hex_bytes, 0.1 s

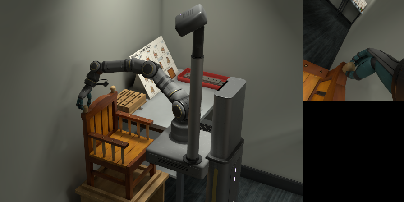R -347 1257 2269, 0 100 0, -71 0 -71, 24, tips 12 21 104, 18 58 105, 3 57 105. Base. Camera 1782, 0 47 88, 100 0 0

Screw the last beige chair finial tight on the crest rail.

8007F97FF7FE80CA66E4D800800800800800800800800800800800800
